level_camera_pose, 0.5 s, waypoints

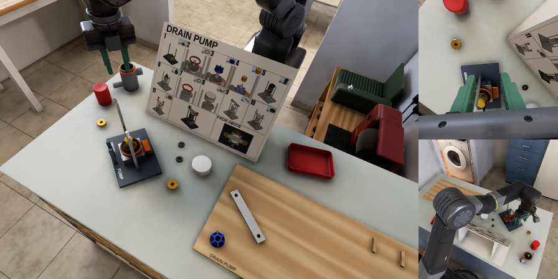R -208 422 538, 0 100 0, 91 0 42, 34. Base. Camera 646, 7 80 59, 100 -9 0
R448606384500600500591500542034 B500500500

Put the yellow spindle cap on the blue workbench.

R454609357500600500591500542034
